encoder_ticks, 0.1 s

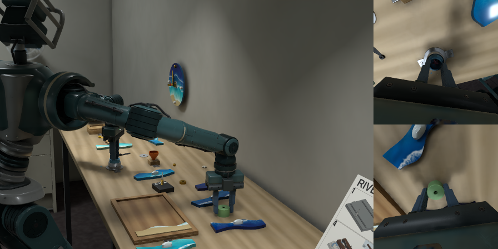R joints 88 96 -109 83 -87 69 -64, 307 -625 21, 1 0 -100, 77 -64 1, 38. L joints 69 6 -83 95 70 -96 23, 380 -57 53, 0 -1 -100, -89 -45 0, 27. Torso joints 416. Base. Camera -898 -1424 667, 76 60 -25, 62 -78 2
3053,3137,803,2988,1060,2829,1322,38,2837,2115,1108,3124,2842,954,2312,27,416,0,0,2048

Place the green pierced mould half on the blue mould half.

3055,3140,809,2991,1057,2837,1322,36,2840,2115,1110,3125,2844,952,2313,27,416,0,0,2048
